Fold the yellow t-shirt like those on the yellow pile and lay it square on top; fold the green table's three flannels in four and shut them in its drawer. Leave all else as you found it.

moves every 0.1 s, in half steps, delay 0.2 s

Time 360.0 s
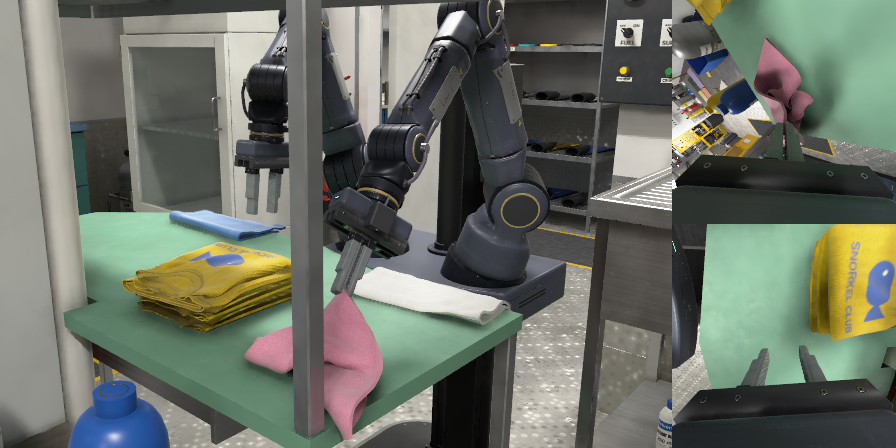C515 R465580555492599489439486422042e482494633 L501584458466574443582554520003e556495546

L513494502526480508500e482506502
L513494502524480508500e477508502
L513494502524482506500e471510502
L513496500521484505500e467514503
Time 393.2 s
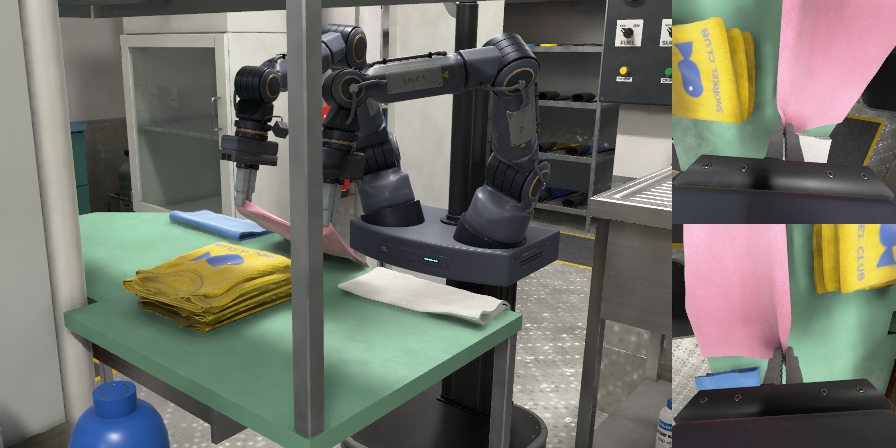C515 R453581570486598484436479426004e503507644 L494581534486598484564522573003e577515568

R480500478497500503500 L481500480497500503500
R483502483497500503500 L484502480497500503500
R486500486497500503500 L486500486497500503500
R491498492 L491498492
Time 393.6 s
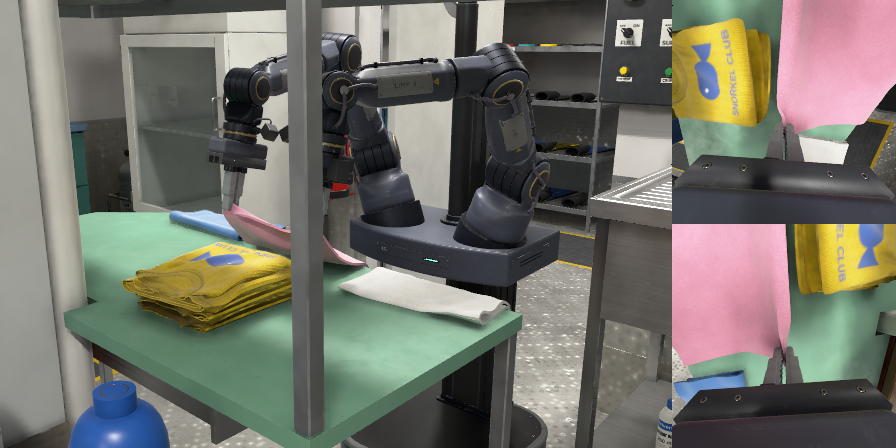C515 R448581565484597482436476427004e500511640 L489581529484597482564524573003e572519566

R497498497 L497498497
R500498500498500501500 L500498500498500501500
hold
hold
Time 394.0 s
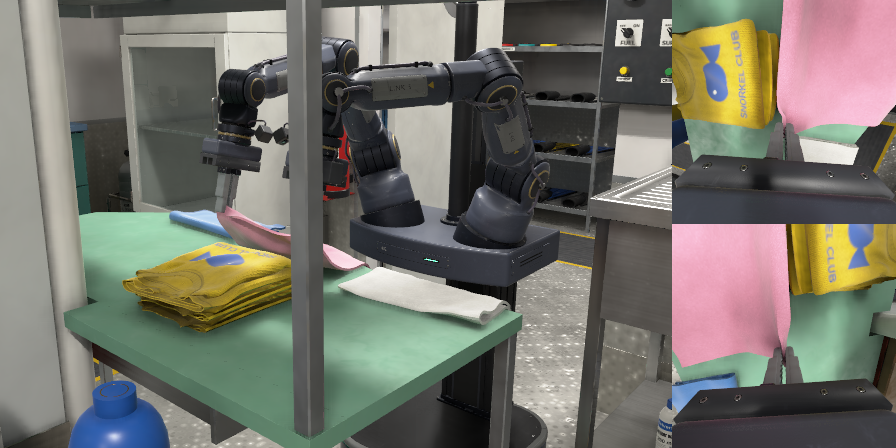C515 R446582562483597481436475427004e498513638 L486581526483597481564525573003e570520565

hold
hold
R501498504
L501496504
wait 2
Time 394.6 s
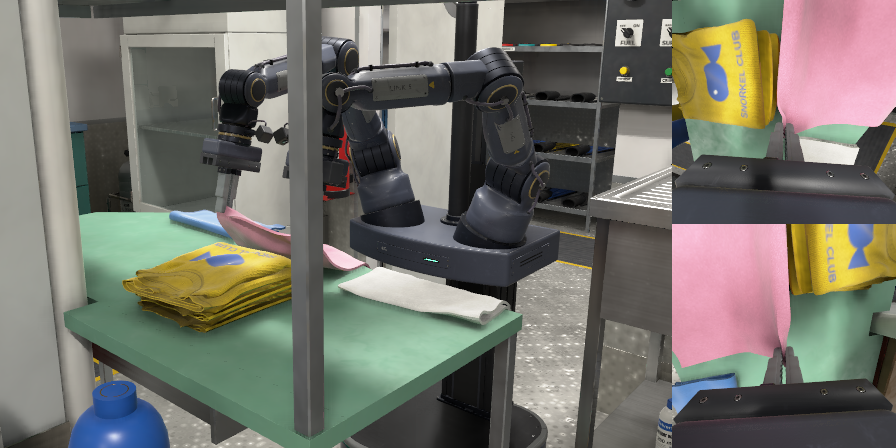C515 R446582562483597481436475427004e498513639 L486581526483597481564526573003e570520566

hold
R498498501497504503500 L496500495497502503500
R497498500494506505500 L492500491495506504500
R499496498492506506500 L490498488494508505500
R499496498492508506500 L489498486492508506500
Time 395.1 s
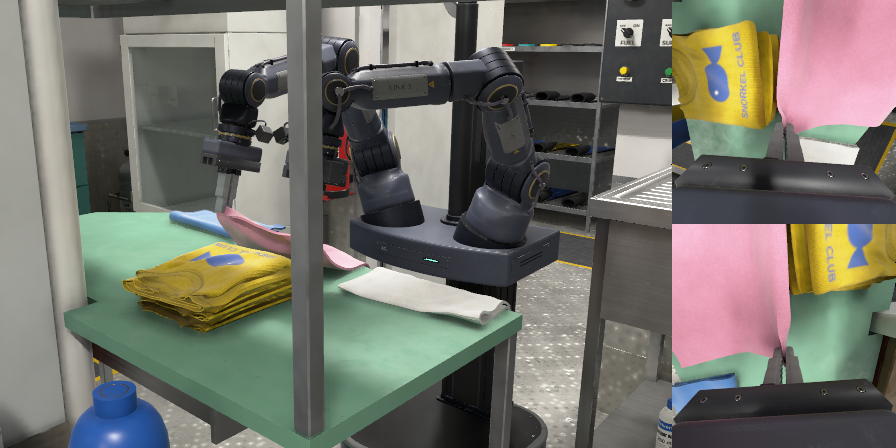C515 R445582562482596481436474428004e499513639 L486581526482596480564527572003e570520566

R499498498492508506500 L490498488492508506500
R500498500494508505500 L491498492494506505500
L495498497
R500498503
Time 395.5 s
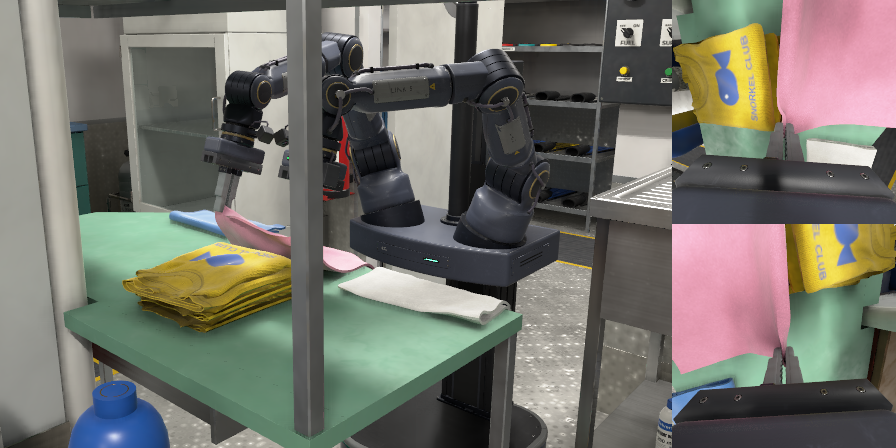C515 R445581561477594476433467433004e501511640 L483581523477595477567532567003e570521565

hold
L501498502
hold
R504498505497500503500 L505498506497500503500
R505498509495498504500 L509498511495498504500
